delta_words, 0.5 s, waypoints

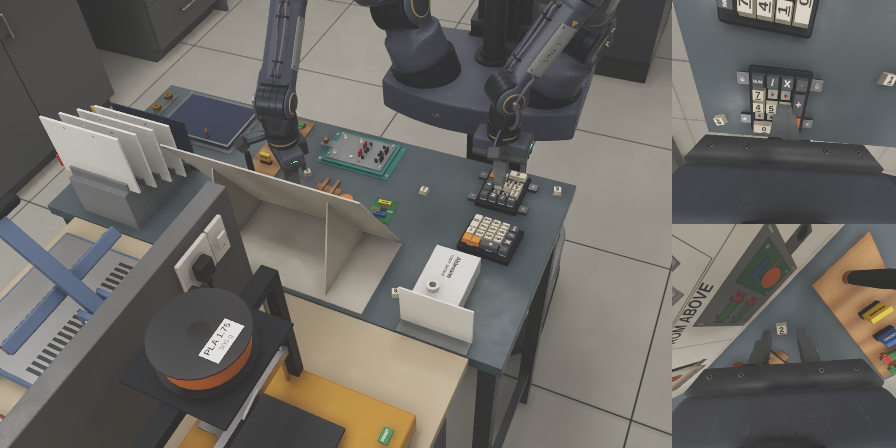R -211 1070 1133, 0 100 0, -40 0 92, 36. L 234 1063 1089, 1 100 -1, -90 1 45, 0. Camera 1106, -8 73 68, 99 11 0

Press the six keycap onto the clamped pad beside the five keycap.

R left 1 near 1 tipaway 0 L left 11 up 14 tipaway 0 open 36
